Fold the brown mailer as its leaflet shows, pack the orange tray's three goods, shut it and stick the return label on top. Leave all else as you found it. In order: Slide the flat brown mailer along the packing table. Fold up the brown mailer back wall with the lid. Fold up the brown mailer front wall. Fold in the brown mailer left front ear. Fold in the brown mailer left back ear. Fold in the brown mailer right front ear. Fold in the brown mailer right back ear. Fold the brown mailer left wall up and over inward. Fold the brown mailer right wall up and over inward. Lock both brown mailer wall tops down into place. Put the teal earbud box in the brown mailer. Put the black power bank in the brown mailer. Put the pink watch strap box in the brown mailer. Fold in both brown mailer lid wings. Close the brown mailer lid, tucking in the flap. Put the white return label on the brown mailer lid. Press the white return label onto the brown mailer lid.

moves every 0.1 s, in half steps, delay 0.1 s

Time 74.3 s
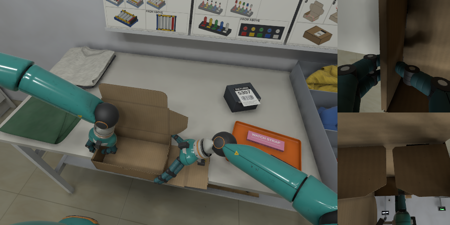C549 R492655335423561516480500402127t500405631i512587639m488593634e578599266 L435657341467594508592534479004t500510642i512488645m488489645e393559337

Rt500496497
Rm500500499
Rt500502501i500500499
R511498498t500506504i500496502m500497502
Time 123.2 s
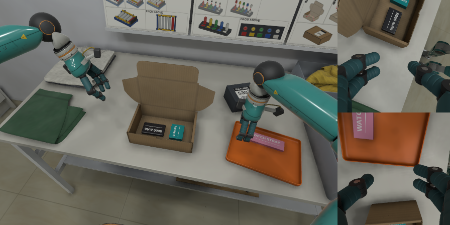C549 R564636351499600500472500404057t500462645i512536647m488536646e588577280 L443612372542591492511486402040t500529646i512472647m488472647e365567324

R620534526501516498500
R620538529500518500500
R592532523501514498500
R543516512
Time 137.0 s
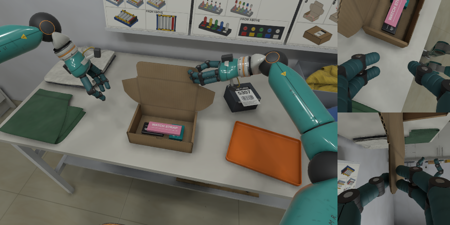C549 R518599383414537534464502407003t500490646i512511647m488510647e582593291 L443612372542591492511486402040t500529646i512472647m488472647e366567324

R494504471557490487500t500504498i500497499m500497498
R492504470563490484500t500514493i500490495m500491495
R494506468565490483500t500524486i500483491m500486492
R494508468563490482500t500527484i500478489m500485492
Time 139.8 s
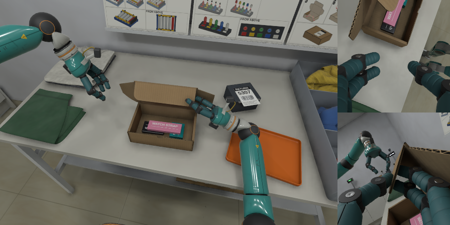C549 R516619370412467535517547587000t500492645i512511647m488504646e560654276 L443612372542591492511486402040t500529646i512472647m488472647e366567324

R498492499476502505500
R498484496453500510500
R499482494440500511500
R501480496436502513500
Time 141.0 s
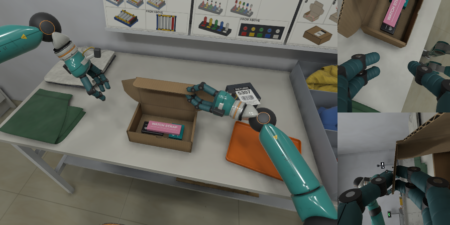C549 R516609371417505555498599488000t500493645i512509646m488506646e589626270 L443612372542591492511486402040t500529646i512472647m488472647e366567324

R502496504482502504500t500498500i500503500m500501500
Rt500497500i500504500m500502500
Rt500497499i500505500m500504500
Rt500496499m500505500
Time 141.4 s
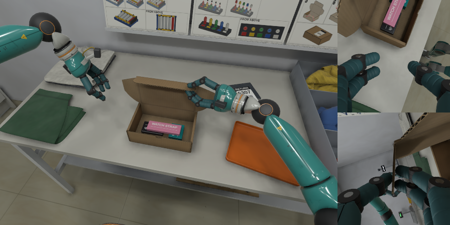C549 R516607372416510554494596472003t500490646i512511647m488508646e591620272 L443612372542591492511486402040t500529646i512472647m488472647e366567324

R501498498t500489500i500511500m500513500
R505498496t500496500i500503500m500506500
R521494488496498499500t500490500i500509500m500511500
R540490480492498501500t500496500i500503500m500505500
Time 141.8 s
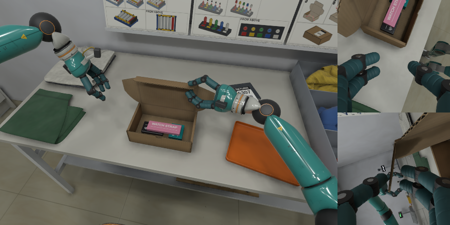C549 R517607371416510554494596473020t500481645i512519647m488517646e591620271 L443612372542591492511486402040t500529646i512472647m488472647e366567324

R560486469488500503500t500493500i500506500m500507500
R565486466486500502500
R542490476490500500500
R513496492i500501500
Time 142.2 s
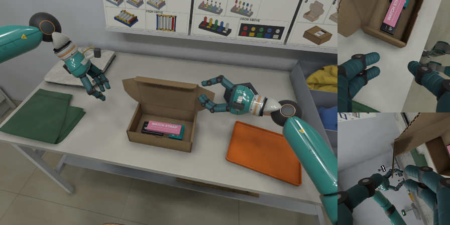C549 R528604365416514553493593464033t500475645i512525647m488524646e596616264 L443612372542591492511486402040t500529646i512472647m488472647e366567324

R500500500499500502500
hold
R504502501504498498500t500499500m500501500
R522506501517486483500 L501498508504504498500
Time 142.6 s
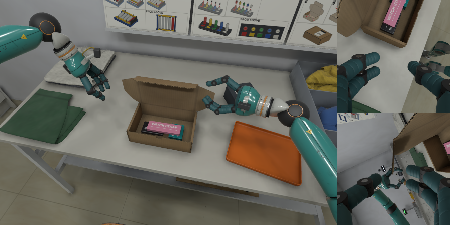C549 R530604364416514552492592463035t500474645i512526647m488525646e597615263 L443612372542591492511486402040t500529646i512472647m488472647e365567324

R540512502531472468500i500501500 L503498517508506499500
R546512504537466463500 L505498521510506497500
R545512506539466464500t500499500m500501500 L506498522510508497500
R541510505539466464500 L503498522510508497500
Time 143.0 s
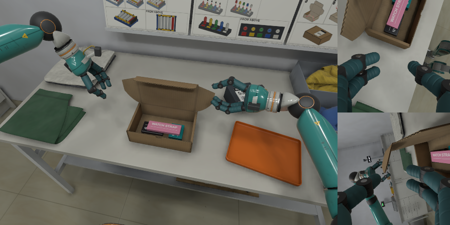C549 R537606364412522541516597483036t500473645i512526647m488526646e594615268 L443612375543590495507491401040t500529646i512472647m488472647e366567325

R538510506538466461500i500501500 L502498521510508497500
R534508508538466461500 L505498521511508495500
R528506508538466461500t500499500m500501500 L505498521512508497500
R525504511538466461500 L503498522511508498500
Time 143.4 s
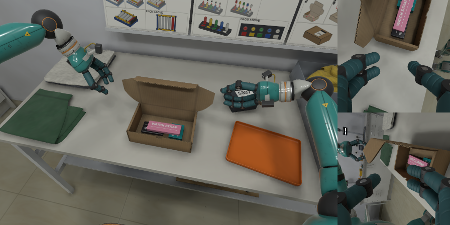C549 R546609365411537527542588519038t500472645i512527647m488527646e590610278 L444611380545589498501498400040t500529646i512472647m488472647e368568326

R521502513538466461500i500501500 L503498522511508495500
R512502514538466461500 L505498524511508495500
R508500513538466461500 L504498525512508497500
R504498515538466461500 L504498525512508497500
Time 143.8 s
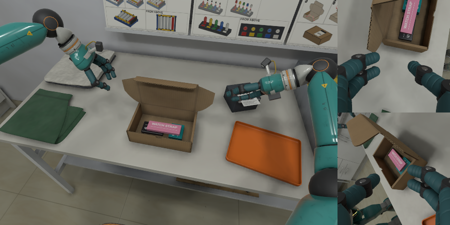C549 R550610368419555519555562555040t500471645i512528647m488528646e585602286 L446611385547588503494506400040t500529646i512472647m488472647e369569327

R498496516538466461500 L503498522512508497500
R494494518538468461500 L503498522511508498500
R489494519538468461500 L505498521510508497500
R485492521539466464500 L505498521511508495500
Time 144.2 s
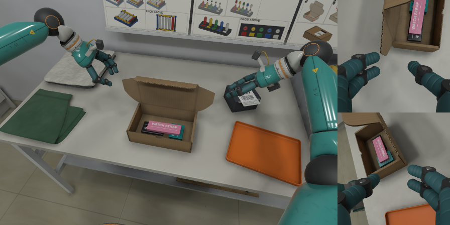C549 R550610371433572519551525582040t500471645i512528647m488528646e582596291 L446610391550586508488516402040t500529646i512472647m488472647e371571328

R480492520539466464500 L505498521511508495500
R477490521540466462500 L503498522510508497500e509500504
R477490518536468464500 L503498520508506499500e511496505
R485492511523482479500 L502498511506504499500
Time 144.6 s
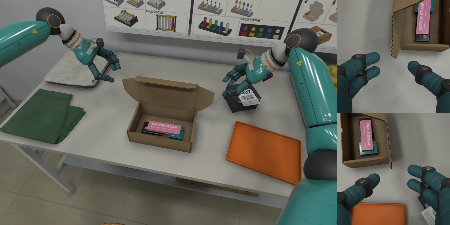C549 R546608376450582528529486595040t500471645i512528647m488528646e580593292 L448610395553584511482523404040t500529646i512472647m488472647e372572330

R495498504508494493500
hold
hold
L500500500
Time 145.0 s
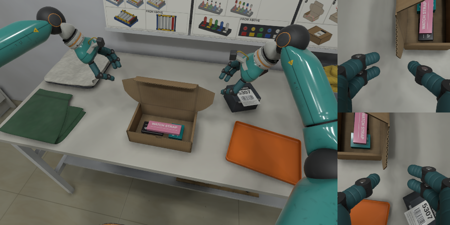C549 R545607377456584532519474595040t500471645i512528647m488528646e580593292 L448610397553584512481526405040t500529646i512472647m488472647e373571330

hold
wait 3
R487516501500502500500t500502500i500498500m500499500 L510516500t500497499i500502499m500502499
R475530504500504500500t500506499i500495499m500495499 L519532501502502501500t500493498i500505499m500505499
R471536506498502499500t500501500i500499500m500499500 L523538502t500498500i500501500m500501500
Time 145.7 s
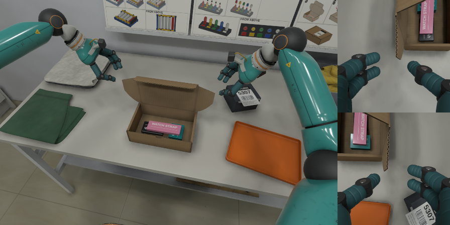C549 R543610377456584532520474595038t500472645i512527647m488527646e580594292 L449612397553584512481526405037t500528645i512473646m488473646e373572330

R474534506498502499500t500507499i500494499m500494499 L522536501t500493498i500505499m500505499
R476536505498502499500t500502500i500497500m500498500 L521538498499500502500t500499501i500502501m500502501
R478536506497502498500t500503500m500498500 L523538499498500503500t500497501i500504501m500504501
R478536506496500499500t500508498i500493499m500493499 L523536499496500505500t500498502i500503501m500503501
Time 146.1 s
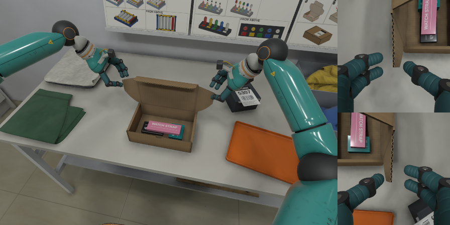C549 R537617379457585532521475595029t500477645i512522646m488523646e579598293 L454620397552585511479525405029t500523645i512477646m488477646e375575332

R481536506496500499500t500503501i500496501m500496501 L518534499495500504500t500496501i500505500m500505500
R489524505t500502501i500496501m500497501 L513524499t500495500i500506500m500506500
R493510502498500499500t500502502i500496501m500497501 L506512499t500494500i500506500m500506500
Rt500504501i500494500m500495500 Lt500494500i500505500m500505500
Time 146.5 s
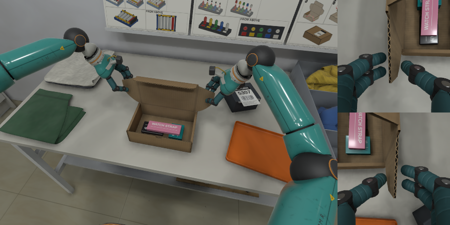C549 R534624380458586529521478595020t500481645i512518647m488519647e577601295 L458626397550586509479522405018t500518646i512482647m488483647e379578334

Rt500505500i500494500m500495500 L500500500t500494500i500506500m500506500
Rt500506500i500494500m500495500 L500500500500498500500t500494500i500506500m500506500
R500500497500504500500t500506500i500494500m500495500 L501500498500496500500t500494500i500506500m500506500
R497502488502518501500t500506500i500494500m500495500 L499500487501482498500t500494500i500506500m500506500
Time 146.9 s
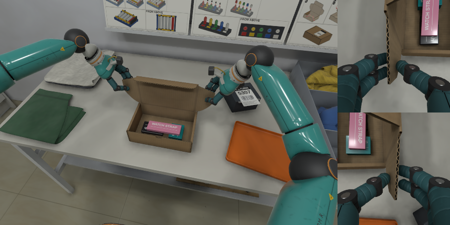C549 R534624380458586529521478595008t500487646i512511647m488513647e577601295 L458627396550586509480522405005t500511646i512489647m488489647e379578334

R492502477504534505500t500506500i500494500m500495500 L498502476502466497500t500497500i500506500m500506500
R488504469505548506500t500501500i500499499m500495500 L496504468502452494500t500494496i500506497m500505497e454470471
R486506465506556509500t500503499i500496498m500498499 L500506463500442490500t500486492i500510494m500511494e457468471
R482508467507556515500t500510495i500490496m500492496 L503508462500442483500t500479488i500514492m500517491e466476472
